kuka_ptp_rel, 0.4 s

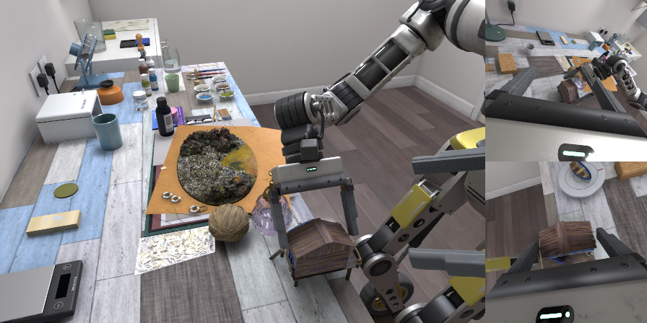R joints 44 3 -43 83 -120 80 -39, 462 107 108, 1 67 -74, 100 -1 0, 110. L joints 3 46 22 133 -100 69 3, 428 248 287, 72 -58 -39, -54 -81 21, 110. Torso joints 376. Camera 664 459 530, -18 -80 -57, -97 23 -2

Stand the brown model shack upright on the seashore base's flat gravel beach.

R: PTP_REL {A1 -1.10, A2 -2.82, A3 -0.86, A4 -4.16, A5 -2.27, A6 -2.59, A7 -1.91}
R: GRIP(106.0)
